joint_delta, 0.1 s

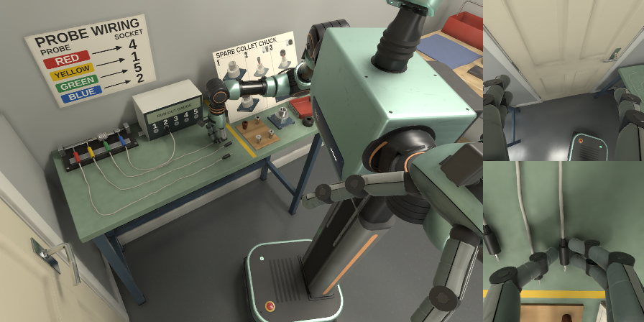R joints -12 37 111 36 -95 72, 362 -379 20, 0 0 -100, 50 -87 0, 13, tips 0 -15 143, 12 14 145, -12 16 145. L joints 72 110 137 -66 101 -40, 284 385 614, 71 18 -68, 23 -97 -3, 126, tips 0 75 145, 12 -74 147, -12 -74 147. Torso joints 839. Base. Camera 421 481 883, -13 -64 -76, -99 12 6

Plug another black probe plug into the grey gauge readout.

R497491489490510491501t500499501i500501500m500501501 L497505500501495499500 B500500500
